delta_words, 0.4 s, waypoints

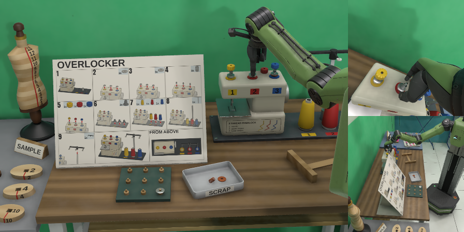R 243 629 1439, 0 100 0, 20 0 98, 22, tips 15 21 124, 15 72 126, 6 43 74, -10 40 66. Base. Camera 856, -1 48 87, 100 3 0

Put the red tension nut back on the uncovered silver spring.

R right 7 up 24 away 6 tipaway 0t500500500i500500500m500500499r500500499 B500500501
